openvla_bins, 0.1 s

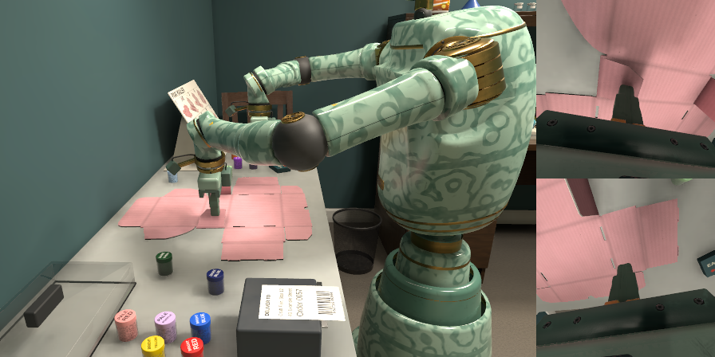R -23 -61 1146, 1 96 27, 0 -27 96, 0. L -129 78 970, 1 86 52, 0 -52 86, 0. Base. Camera 1207, -1 -94 -33

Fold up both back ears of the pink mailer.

144 127 136 131 129 128 0 131 115 118 126 128 127 0 128 128 128
